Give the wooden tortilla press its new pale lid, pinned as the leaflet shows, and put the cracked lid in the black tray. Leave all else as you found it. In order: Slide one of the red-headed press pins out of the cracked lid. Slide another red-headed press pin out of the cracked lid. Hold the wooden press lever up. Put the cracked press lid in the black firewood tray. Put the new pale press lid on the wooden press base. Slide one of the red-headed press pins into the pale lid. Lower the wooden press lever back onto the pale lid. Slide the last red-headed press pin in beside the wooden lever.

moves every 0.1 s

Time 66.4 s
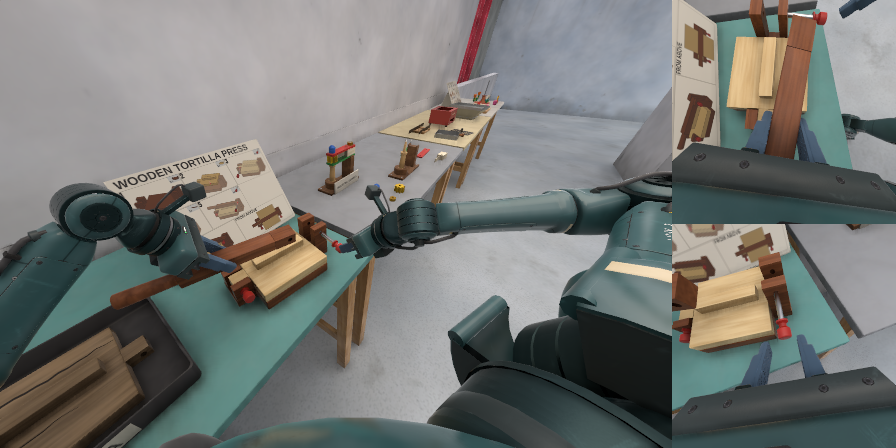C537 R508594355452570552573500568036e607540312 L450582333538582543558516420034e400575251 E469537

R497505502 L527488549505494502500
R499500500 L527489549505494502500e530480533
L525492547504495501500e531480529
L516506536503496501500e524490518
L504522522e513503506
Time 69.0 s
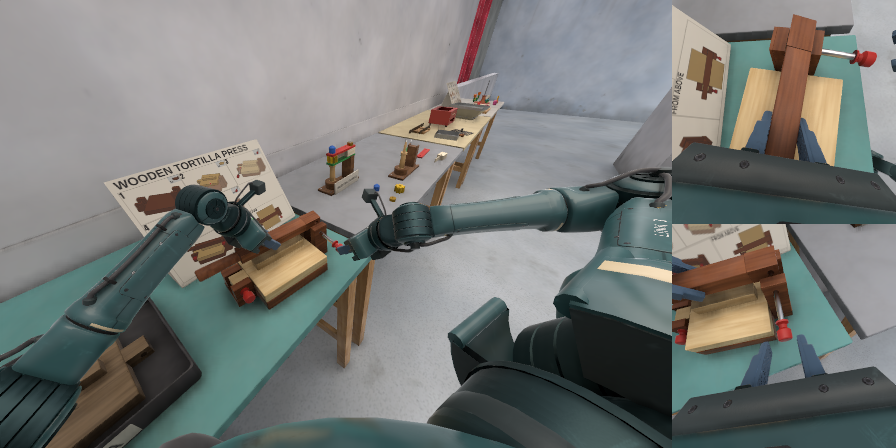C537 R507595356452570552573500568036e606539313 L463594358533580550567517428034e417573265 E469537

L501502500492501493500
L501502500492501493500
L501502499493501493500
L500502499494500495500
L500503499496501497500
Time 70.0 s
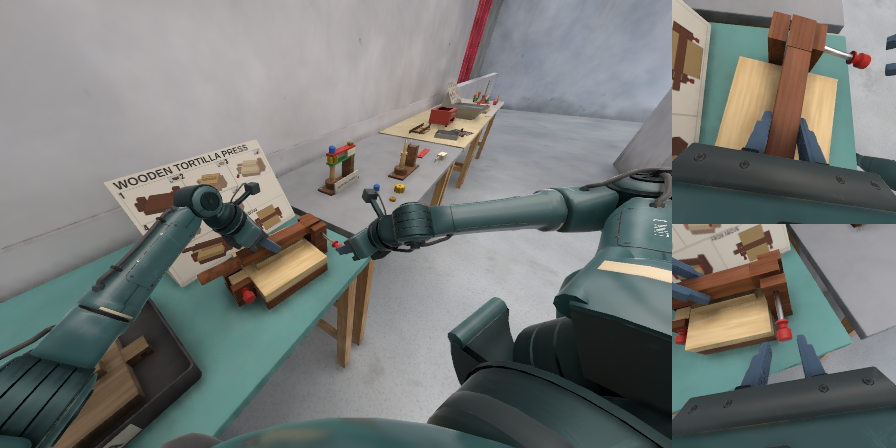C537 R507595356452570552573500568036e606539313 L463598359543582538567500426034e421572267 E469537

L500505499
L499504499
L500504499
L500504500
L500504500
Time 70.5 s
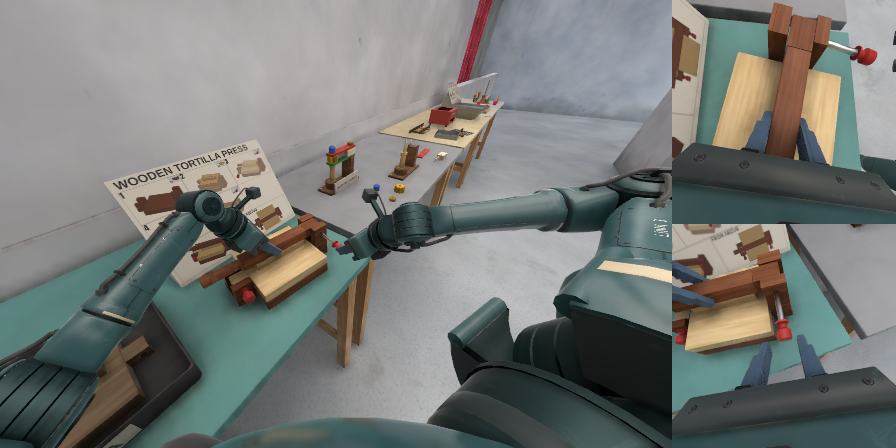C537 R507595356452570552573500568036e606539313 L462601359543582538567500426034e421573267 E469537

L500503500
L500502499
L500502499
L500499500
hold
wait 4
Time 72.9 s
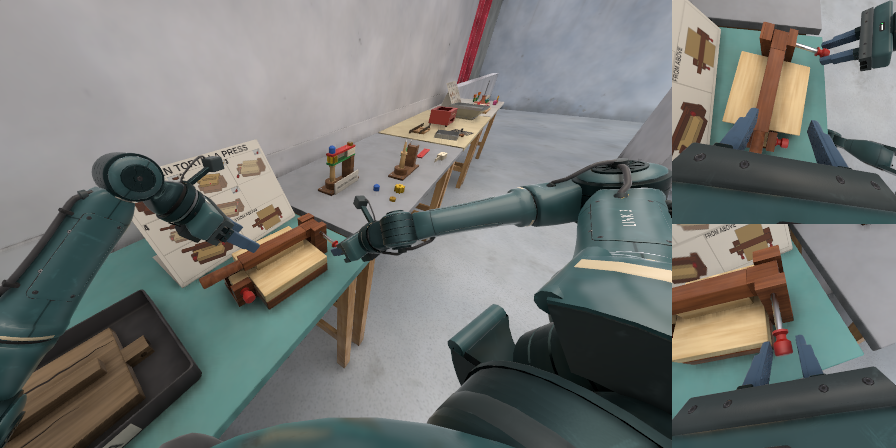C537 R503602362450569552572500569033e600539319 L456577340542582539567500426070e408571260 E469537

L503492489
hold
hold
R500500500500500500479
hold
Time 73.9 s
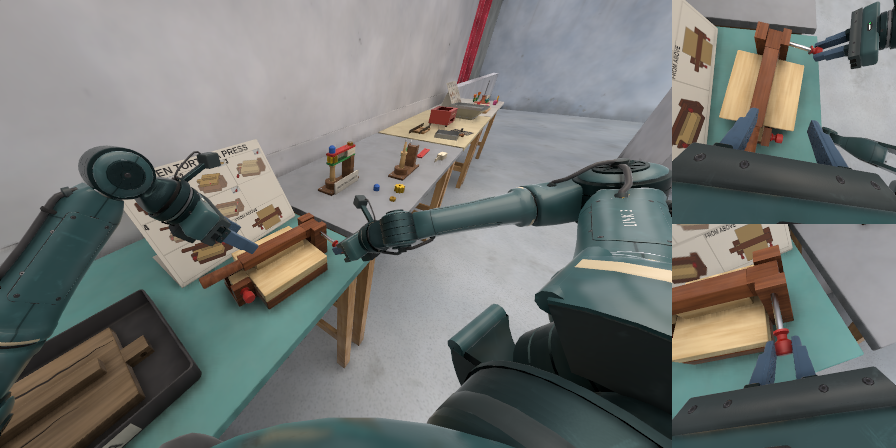C537 R503602361451570552572500569022e600538320 L457574337543582538567500426070e406570259 E469537

R499495500495501495500
R499495500495501495500
R499496501496501496500
R497498502
R497500503
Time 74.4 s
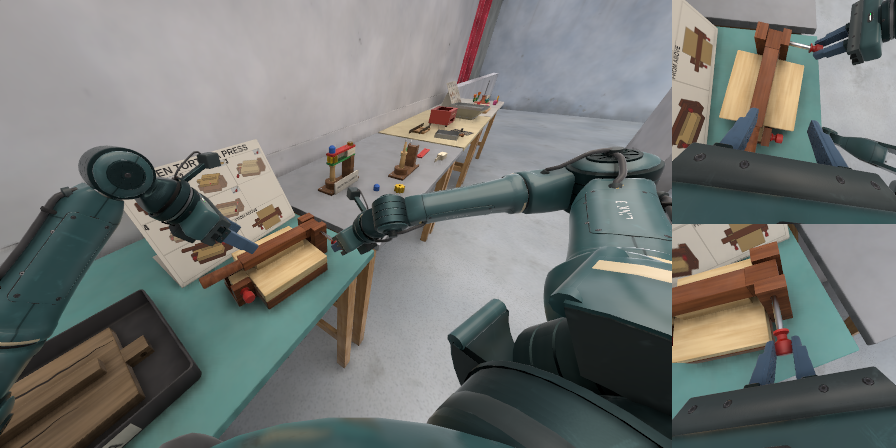C537 R502600362457577547574500568022e596536322 L457574337543582538567500426070e407570259 E469537

R497500503
R497500503
R497500503
hold
hold
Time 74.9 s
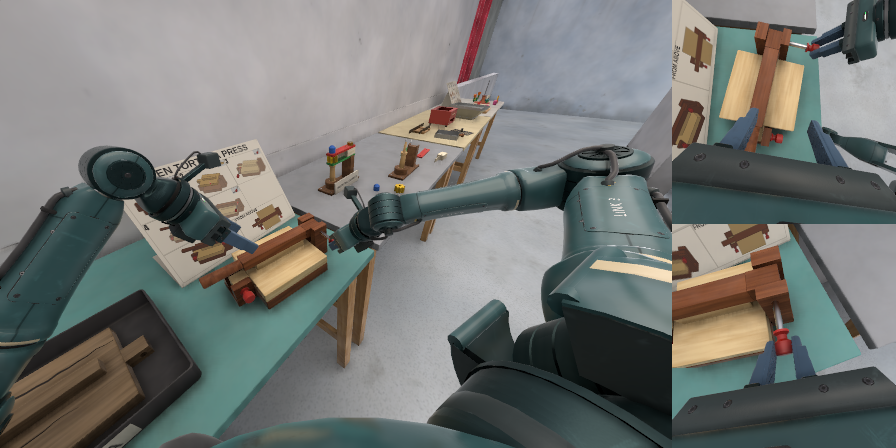C537 R501600363457577547574500568022e595535323 L457574337543582538567500426070e407570259 E469537

hold
R494500506
R489500512
R486500515 L500500500
R487500515
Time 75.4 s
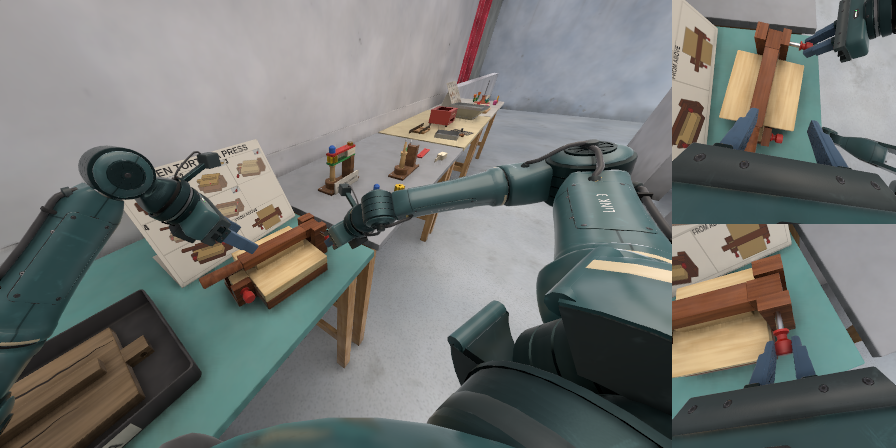C537 R497600367457577547574500568022e591534326 L457574337543582538567500426070e407570259 E469537

R489500512
R492500509
R494499507
R495499506
hold
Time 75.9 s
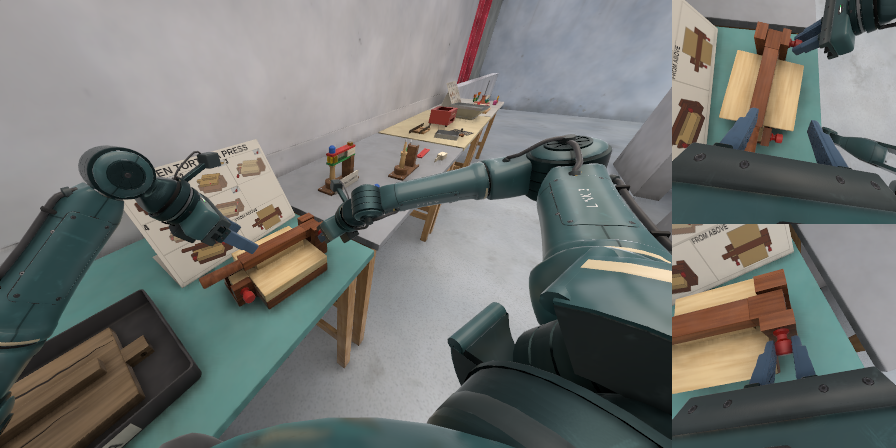C537 R493600372457577547574500568022e586533329 L457573337543582538567500426070e406570259 E469537

hold
hold
R500500500500500500500
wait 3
R499500501500500500510
hold
hold
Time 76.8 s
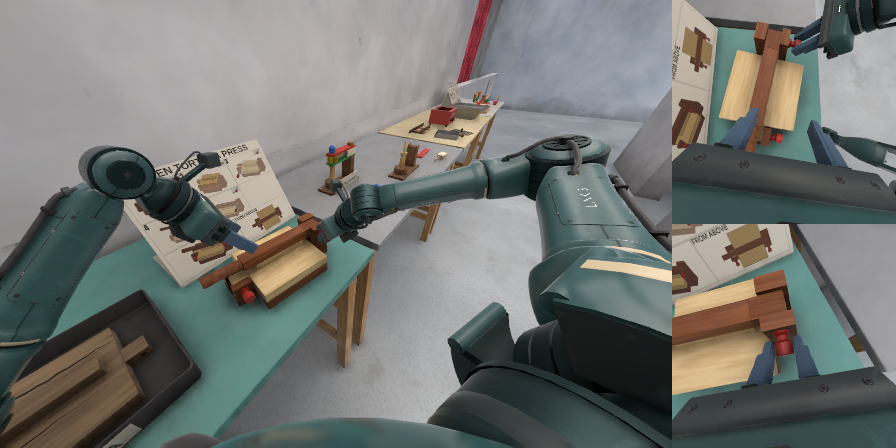C537 R493600372457577547574500568027e585533329 L457573337543582538567500426070e406570259 E469537

hold
R501499499
R503495497
R505491495501499501500
R507488493
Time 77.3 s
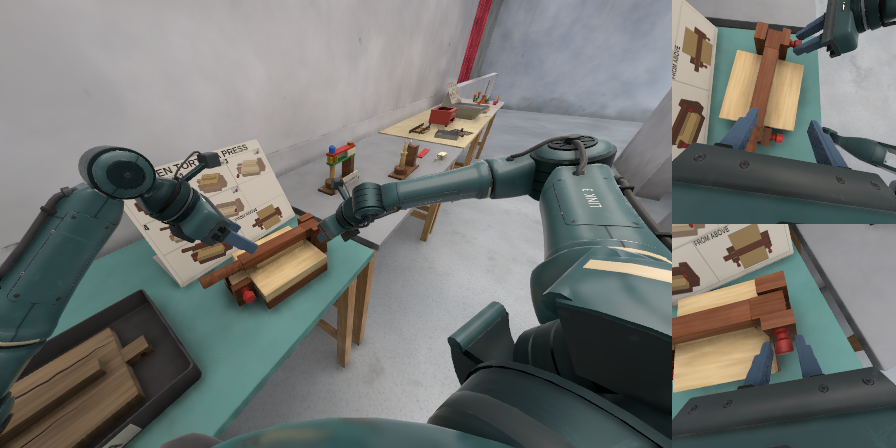C537 R494598371457577547573500568032e587533328 L457573337543582538567500426070e407570259 E469537

R509485491500500500538
R511478487
R514473484
R517469482
R517470482
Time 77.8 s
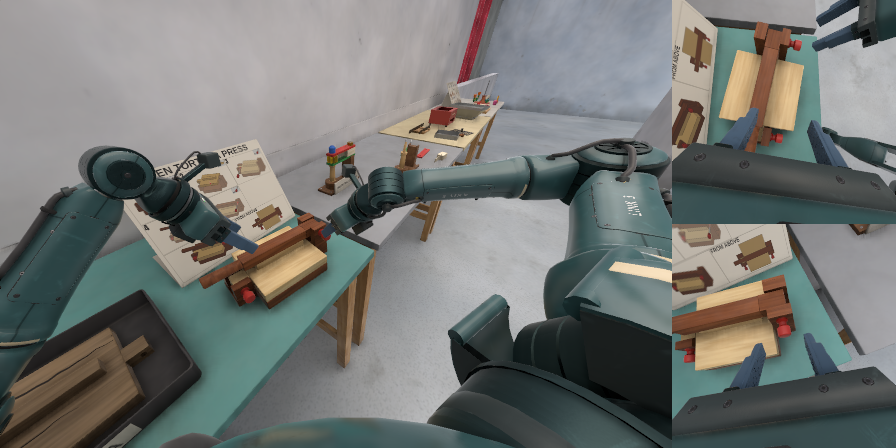C537 R500586364457577547573500568059e597533322 L457573337543582538567500426070e406570259 E469537

R514476485
R509485490
R504493496
hold
hold
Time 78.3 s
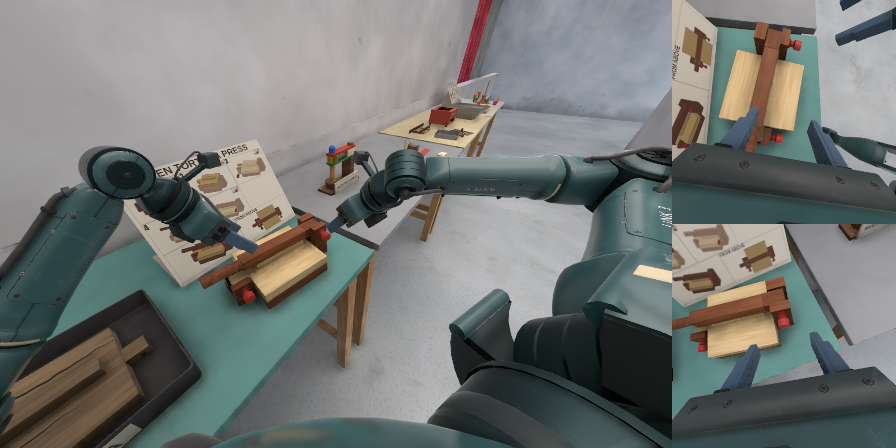C537 R505578359457577547573500568070e602534317 L457573337543582538567500426070e407570259 E469537

hold
hold
hold
hold
hold
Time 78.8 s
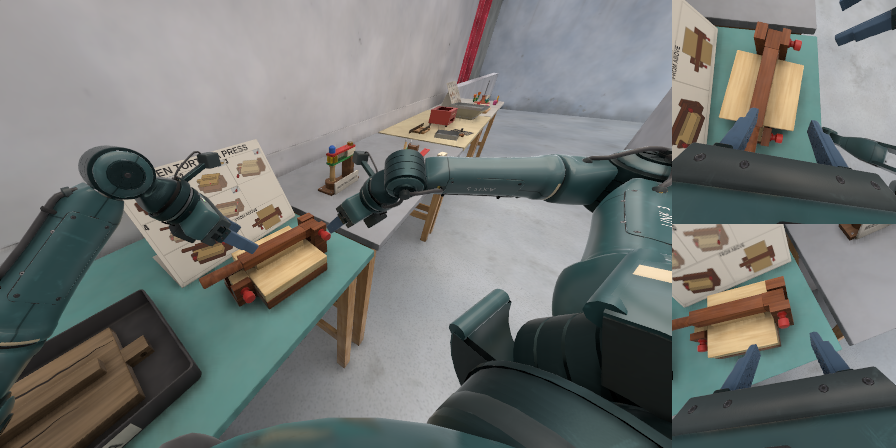C537 R505579359457577547573500568070e602534317 L457573337543582538567500426070e407570259 E469537

hold
hold
hold
hold
hold
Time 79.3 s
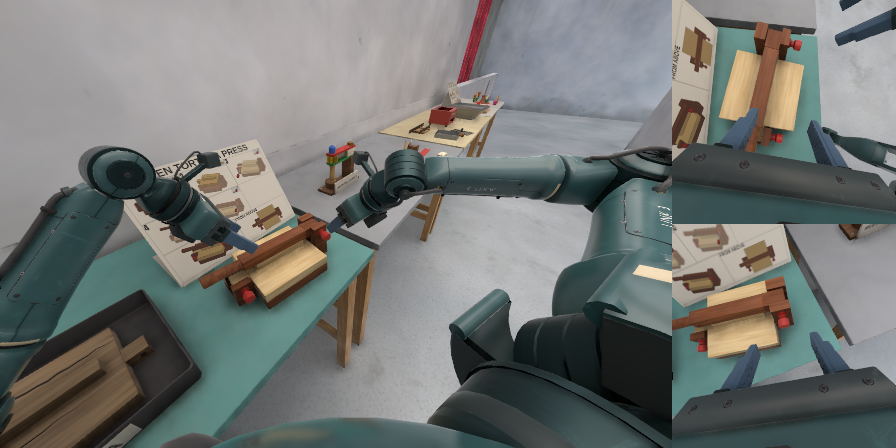C537 R505579359457577547573500568070e602534317 L457573337543582538567500426070e407570259 E469537

done
